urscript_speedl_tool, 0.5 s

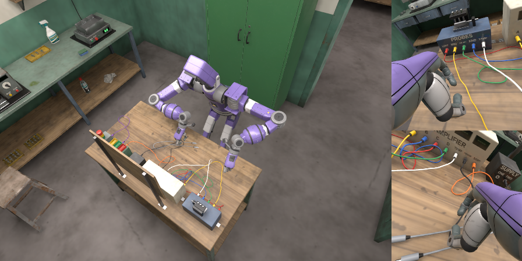R -221 1546 1008, 13 99 -3, -70 7 -71, 11, tips 17 28 106, 17 66 108, 6 44 74, -10 40 66. L 81 1484 749, -24 97 5, 21 0 98, 9, tips 17 -30 107, 18 -64 108, 6 -44 74, -10 -41 66. Base. Camera 2427, -6 81 58, 100 8 0

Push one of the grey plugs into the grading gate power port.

speedl(in_tool([0.065, -0.069, 0.022, -0.07, -0.02, -0.52]), a=5) # right
rq_move(225) # right
set_thumb([0.000, 0.000, 0.000]) # right
set_index([0.000, 0.000, 0.000]) # right
set_middle([0.000, 0.000, 0.000]) # right
set_ring([0.000, 0.000, 0.000]) # right
speedl(in_tool([0.000, 0.000, 0.000, 0.00, 0.00, 0.00]), a=5) # left
rq_move(231) # left
set_thumb([0.000, 0.000, 0.000]) # left
set_index([0.000, 0.000, 0.000]) # left
set_middle([0.000, 0.000, 0.000]) # left
set_ring([0.000, 0.000, 0.000]) # left
set_base([0.000, 0.000, 0.000])
